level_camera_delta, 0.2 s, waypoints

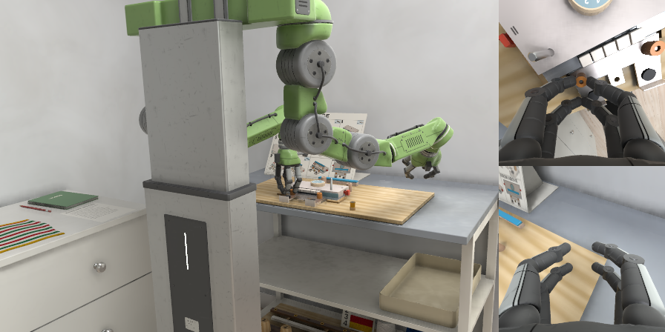R 563 386 1608, 7 64 77, 100 0 -9, 31, tips 18 -24 146, 18 23 147, -18 23 146, -18 -23 146. L 117 438 1635, 0 100 0, 46 -1 -89, 12, tips 18 13 146, 18 -15 146, -18 -5 146, -18 5 146. Base. Camera 485, -1 21 98, 100 5 0

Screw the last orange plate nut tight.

R500500500499500500501t500500500i500500500m500500500r500500500 L500500500500501500488t500472484i500538477m500536474r500464473 B500500500
